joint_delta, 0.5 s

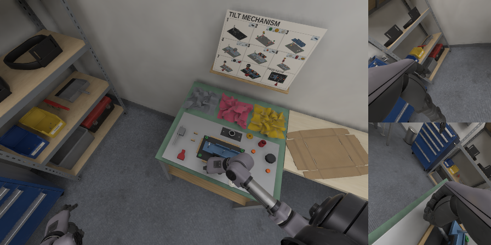R joints -28 15 115 36 -59 -55, 286 -274 809, 6 -12 -99, 62 78 -5, 3, tips 15 38 124, 21 48 121, 5 63 126, -12 43 56, -28 40 50. L joints -5 14 106 11 -63 4, 455 340 889, 0 0 -100, -100 0 0, 96, tips 15 12 123, 26 -105 124, 5 -106 125, -16 -106 122, -40 -102 103. Torso joints 571. Base. Head -36 60. Camera 214 -38 1667, 41 -29 -87, -58 -81 0

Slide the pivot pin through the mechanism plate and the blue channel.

R495484505486497495497t499515494i500500500m500480490r500500500l500499501 B500500500 E500500
